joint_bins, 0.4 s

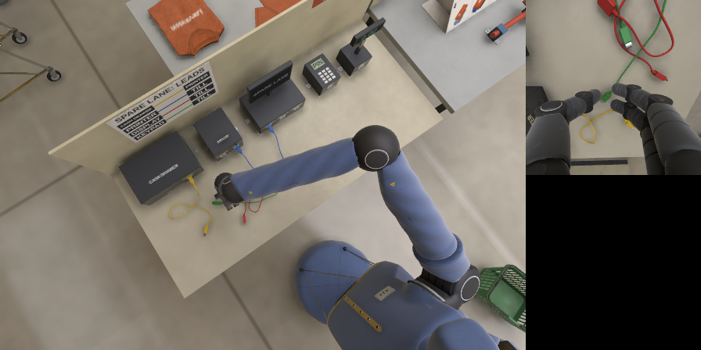R joints 121 4 -129 89 -45 33 12, 817 125 96, 0 14 -99, -97 22 4, 15, tips 0 -32 176, 15 6 175, -15 6 175. Torso joints 571. Base. Camera 633 99 1339, 12 -12 -99, -69 -72 1

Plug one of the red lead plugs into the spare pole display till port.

134 142 132 168 135 85 58 26 128 128 128 128 128 128 128 128 128 128 128 128 128
